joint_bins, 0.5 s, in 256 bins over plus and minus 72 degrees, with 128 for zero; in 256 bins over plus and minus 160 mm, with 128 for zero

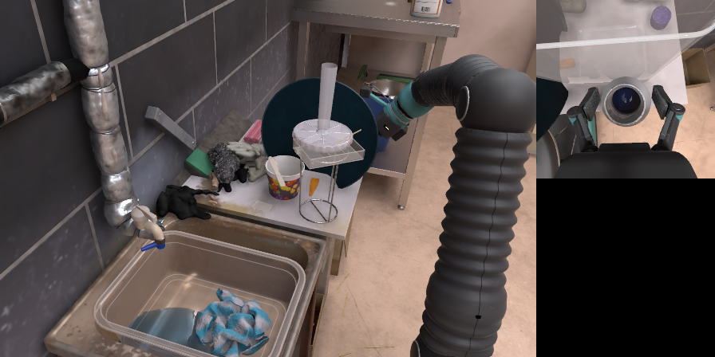R joints 78 14 100 42 62 -95, 305 -505 696, 61 -3 -79, -5 -100 0, 82. Torso joints 151. Camera 217 509 1261, 25 -79 -56, -95 -32 2

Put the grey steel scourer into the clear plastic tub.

130 127 127 127 131 129 219 128
